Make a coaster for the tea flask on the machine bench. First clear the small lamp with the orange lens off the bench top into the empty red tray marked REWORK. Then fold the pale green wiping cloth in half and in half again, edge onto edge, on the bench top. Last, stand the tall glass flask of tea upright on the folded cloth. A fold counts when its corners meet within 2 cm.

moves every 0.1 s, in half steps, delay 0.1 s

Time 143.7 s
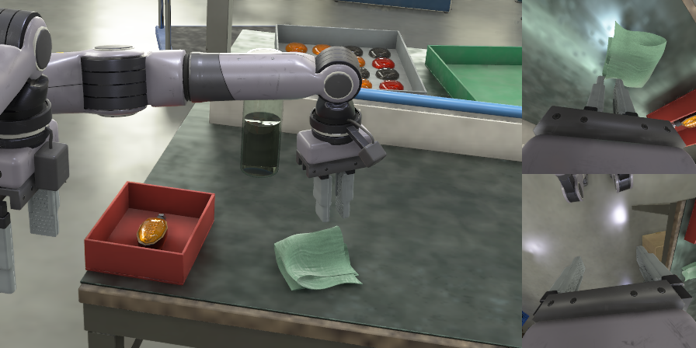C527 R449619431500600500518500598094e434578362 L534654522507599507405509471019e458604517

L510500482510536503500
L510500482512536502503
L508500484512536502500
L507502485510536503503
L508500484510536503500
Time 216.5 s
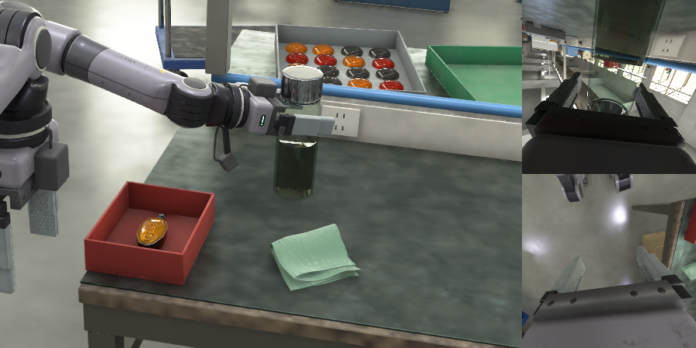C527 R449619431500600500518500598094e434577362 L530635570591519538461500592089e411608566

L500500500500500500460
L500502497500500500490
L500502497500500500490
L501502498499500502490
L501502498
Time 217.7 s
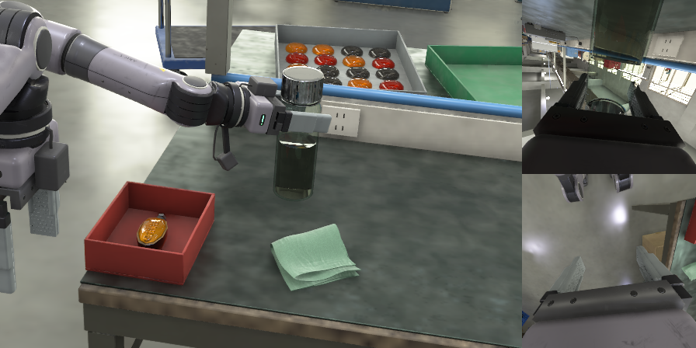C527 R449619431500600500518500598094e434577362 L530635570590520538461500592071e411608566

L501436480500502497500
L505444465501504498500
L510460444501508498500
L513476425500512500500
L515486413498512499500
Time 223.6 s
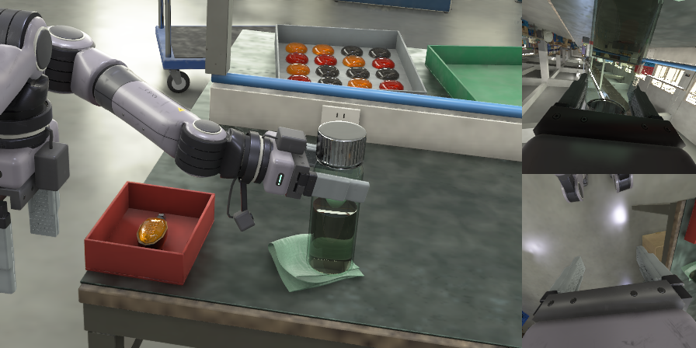C527 R449619431500600500518500598094e434577362 L540634513598519510490500600071e432612554

L500502500
L500504500500500500522
hold
hold
hold
hold
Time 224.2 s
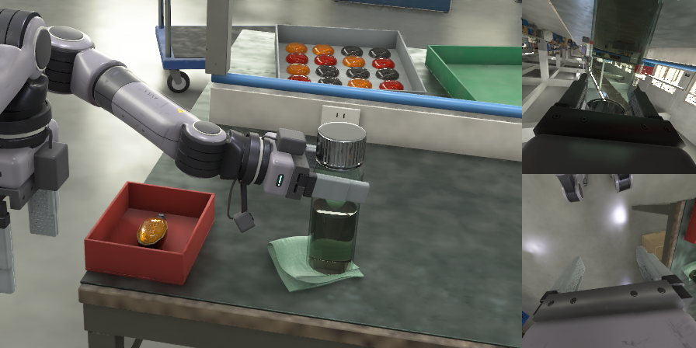C527 R449619431500600500518500598094e434577362 L541634513598519510490501600076e432612554

hold
hold
hold
hold
hold
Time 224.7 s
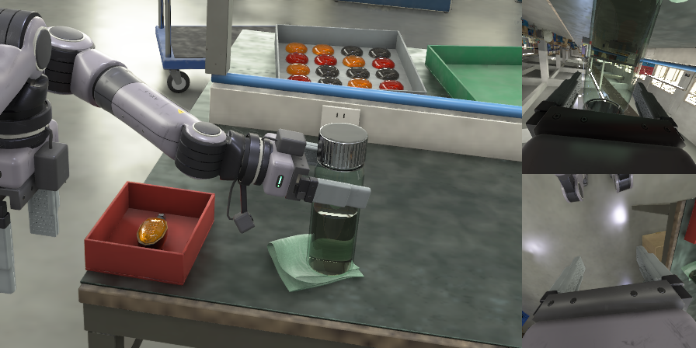C527 R449619431500600500518500598094e434577362 L540634513598519510490500600093e432612554

hold
hold
hold
hold
L490496499
L476492498
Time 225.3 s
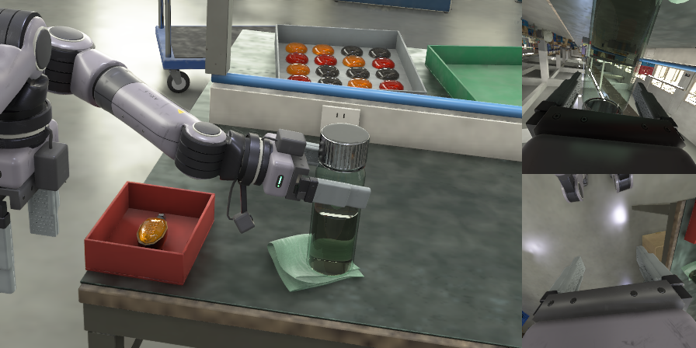C527 R449619431500600500518500598094e434577362 L540634513598519510490500600093e432612554

L459484497
L445480494e472484521
L440474491
L438472493
L440466494
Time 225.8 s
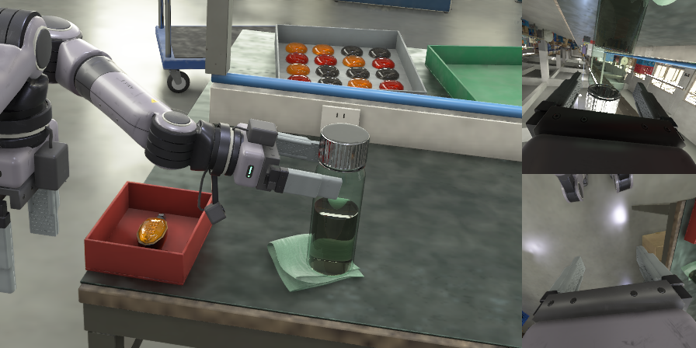C527 R449619431500600500518500598094e434577362 L529630511598519510490500600093e426610559

L443462494
L455470494
L471480497
L487490500
hold
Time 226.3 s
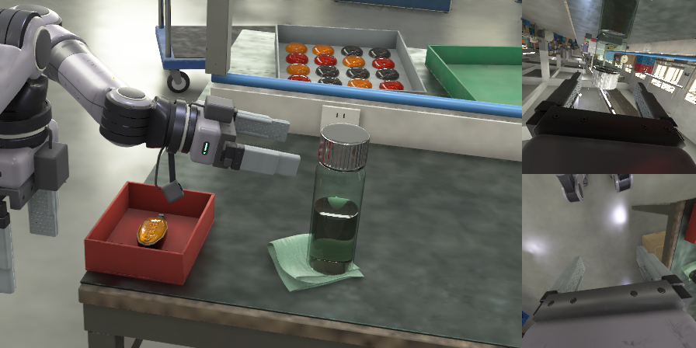C527 R449619431500600500518500598094e434577362 L516622510598519510490500600093e419607563

hold
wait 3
L501500498
hold
hold
L502500501
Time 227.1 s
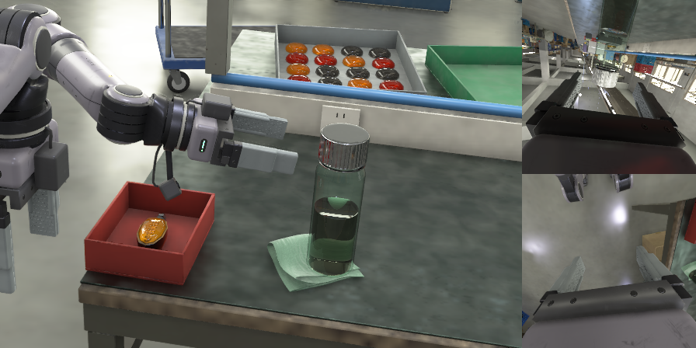C527 R449619431500600500518500598094e434577362 L516622510598519510490500600093e419607563

hold
hold
hold
hold
hold
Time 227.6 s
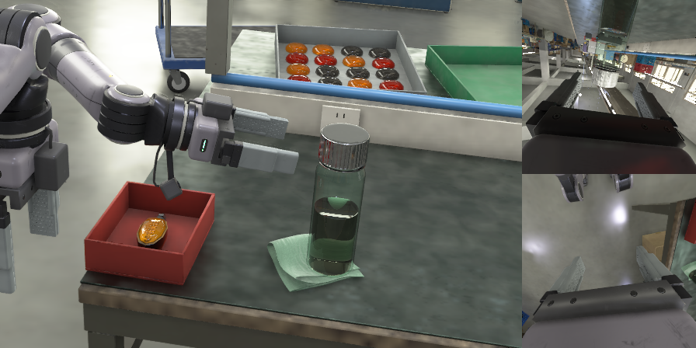C527 R449619431500600500518500598094e434577362 L516622510598519510490500600093e419607563

hold
hold
hold
hold
hold
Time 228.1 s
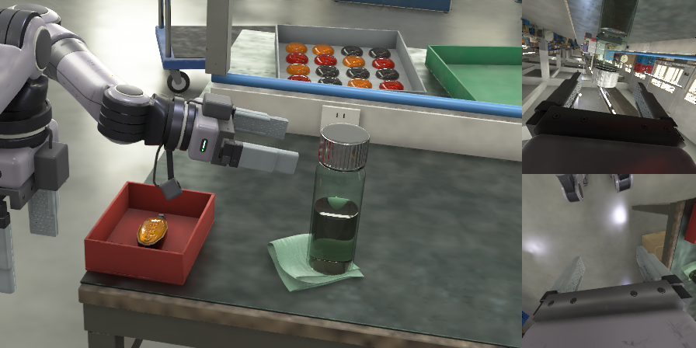C527 R449619431500600500518500598094e434577362 L516622510598519510490500600093e419607563

done
